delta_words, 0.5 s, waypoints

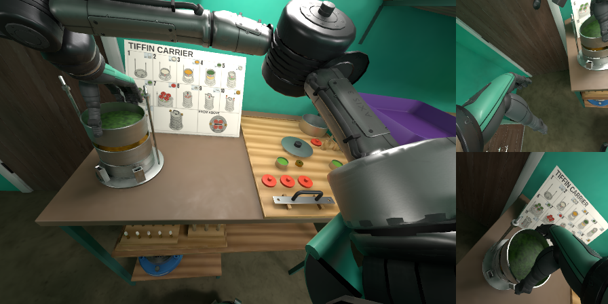R -239 230 344, 0 100 -1, -7 1 100, 96, tips 16 -24 117, 22 114 119, 4 114 122, -12 111 119, -28 107 101. L -398 146 59, 0 100 0, 56 0 -83, 96, tips 15 12 123, 21 -106 124, 4 -106 125, -13 -107 122, -28 -104 102. Base. Head -35 29. Camera 392, 10 66 75, 99 -15 0

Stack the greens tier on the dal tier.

R right 1 down 13 near 1t497512504i498488504m500490501r502495501 L right 1 up 1 near 1 B500500501 E501500
